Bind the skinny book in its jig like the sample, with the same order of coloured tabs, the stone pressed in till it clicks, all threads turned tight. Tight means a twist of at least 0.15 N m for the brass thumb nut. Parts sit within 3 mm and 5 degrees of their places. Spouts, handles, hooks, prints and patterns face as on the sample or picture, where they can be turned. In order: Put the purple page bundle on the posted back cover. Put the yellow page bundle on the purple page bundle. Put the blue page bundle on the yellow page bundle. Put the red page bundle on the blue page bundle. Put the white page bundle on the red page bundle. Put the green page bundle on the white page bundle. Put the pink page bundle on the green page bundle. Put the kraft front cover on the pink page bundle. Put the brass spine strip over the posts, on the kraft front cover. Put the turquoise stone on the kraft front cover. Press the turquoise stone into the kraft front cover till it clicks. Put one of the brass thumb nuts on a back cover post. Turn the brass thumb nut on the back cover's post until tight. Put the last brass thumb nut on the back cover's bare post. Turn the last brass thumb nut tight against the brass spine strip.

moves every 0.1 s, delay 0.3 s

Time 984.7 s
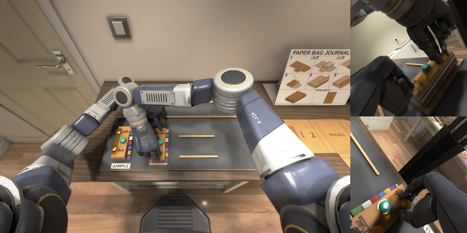C554 R480631304500600500542500409026t515527624i524567625m506567626r490540566l479539560e537565316 L484633330536586464429550549000t521456581i517450625m506456574r490460566l478461559e417601296 E500554

Rt500505499i500499500m500497499r500500499l500500499
Rt500509497i499497499m500495497r500500497l500500497
Rt501512497i499496499m500494498
Rt500509498m500495498r500500497l501500497
R501500499500510500500t500507498i500498499r500500497l501501498
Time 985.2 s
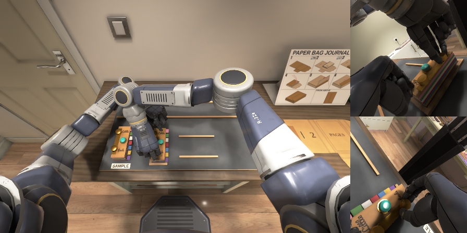C554 R479631304500600501542500409018t515530624i523563625m506563626r490540565l479539558e537565316 L484633330536586464429550549000t521456581i517450625m506456574r490460566l478461559e417601296 E500554

R501500499500531501500r500500497l501501498e526504505
R502500499500547501500r500500497l500500498
R502499499500552501500i500498500r500500497l500500498e550504503
R501499499500553501500t502509498l500500498
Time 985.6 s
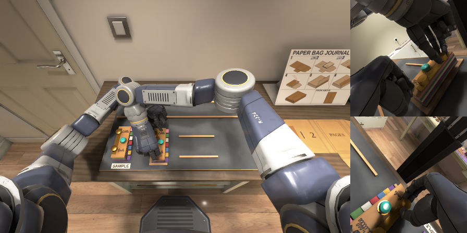C554 R479631304500600501531500405017t515530624i523562625m507562625r490540562l479540556e539565316 L484633330536586464429550549000t521456581i517449625m506456574r490460566l478461559e417601296 E500554

R501499500500553501500t502510498i499497500m499495498r500501498l500501498e553500495
R501499500500553501500t502511498i499496499m499494498e549492493
R501500499500553500500r500501498l500501499
R501499499500548501500t501509497r499501499l500501499e531476493 Li499497500
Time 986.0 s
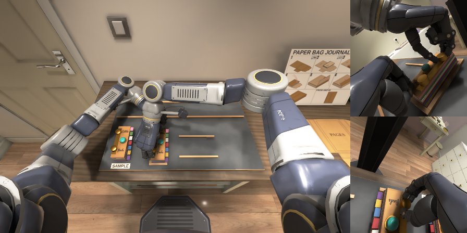C554 R479631304500600501456501410017t515531624i524563625m507563625r491540559l479540553e559566317 L484633330536586464429550549000t521456581i517450625m506456574r490460566l478461559e417601296 E500554

R501499500500537501500r499501499e514465496
R501500500500528501500e500460498
R501500500501525500500
R501500500501524500500i499495498r500502499
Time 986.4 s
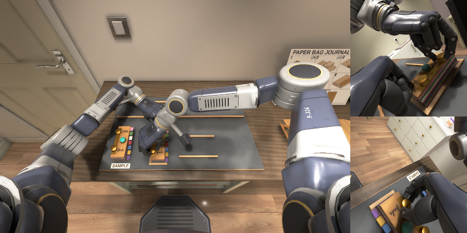C554 R479631304500600500407500463016t515532624i524563625m506563626r490541557l478541551e576560315 L484633330536586464429550549000t521456581i517450625m506456574r490460566l478461559e416601296 E500554

R501500500500522500500t501507498e484468497 Li499496500
R501500499499520500500t501508498i499494498e494491499
R501500499500520500500
R501499499500520500500t500505499i499496499m500496498
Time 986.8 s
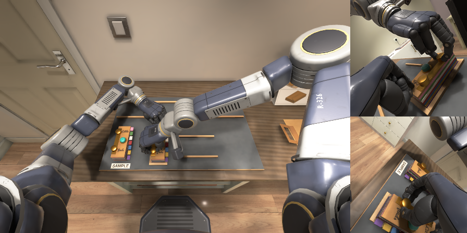C554 R480631304500600501400500499016t516532624i524564625m506562626r490542556l478542551e572541314 L484633330536586464429550549000t521456581i517450625m506456574r490460566l478461559e417601297 E500554

R501499499500521500500t500506498m500495498
R501500499500529500500
R501500500500541500500e487539507
R501499500500550500500t501506499e467534509 Le501500500
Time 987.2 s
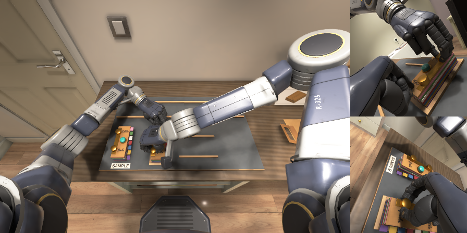C554 R479631304500600500404500528017t515531624i524563625m506562625r490543556l478542551e572543314 L484633330536586464429550549000t521456581i517450625m506456574r490460566l478461559e417601296 E500554

R501499500501553500500t501507499i499495499
R501500500501553500500t501509498m500495498e447527504
R501500500500553499500t501510497
R501500499500540499500t501511497i500495499m500495498e459516497
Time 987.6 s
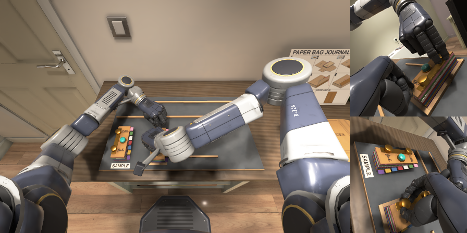C554 R479631304499600500447500585017t515531624i523563625m506562625r490543556l478542551e562562318 L484633330536586464429550549000t521456581i517450625m506456574r490460566l478461559e416601296 E500554

R501500499501519499500
Rt501507498i500496499m500497499
hold
hold
